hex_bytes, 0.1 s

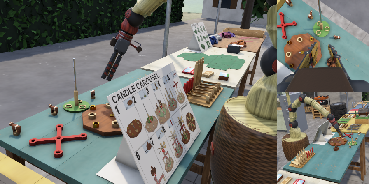R -126 337 1032, -41 91 -6, -14 0 99, 40. Base. Camera 500, 2 38 93, 100 -5 0

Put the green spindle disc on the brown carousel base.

8B98108E18158507D4B21800800800
